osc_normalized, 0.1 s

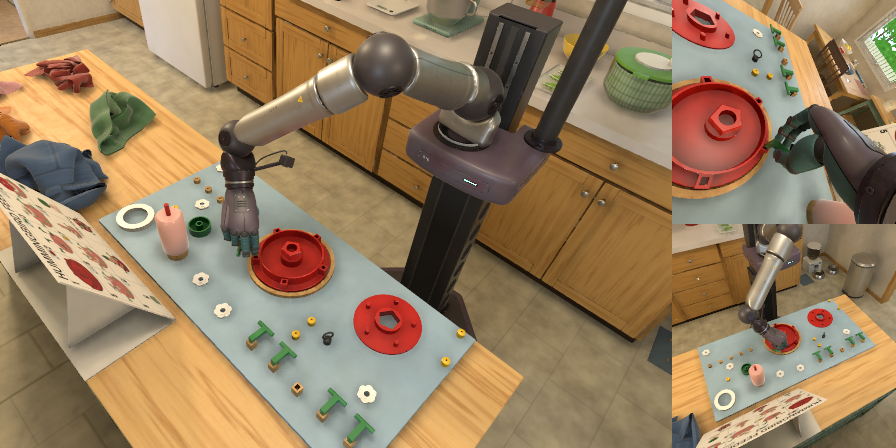R 553 -210 80, 2 -2 -100, 63 77 0, 7, tips 16 34 124, 24 58 125, 6 55 125, -10 43 56, -22 41 51. Base. Camera 987 322 843, -58 -41 -71, -64 76 9

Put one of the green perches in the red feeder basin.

[0.000, 0.000, 0.000, -0.010, -0.014, 0.046, 1.00, 0.000, 0.000, 0.000, 0.000, 0.000, 0.000, 0.000, 0.000, 0.000, 0.000, 0.000, 0.000, 0.000, 0.000, 0.000, 0.000, 0.000, 0.000]
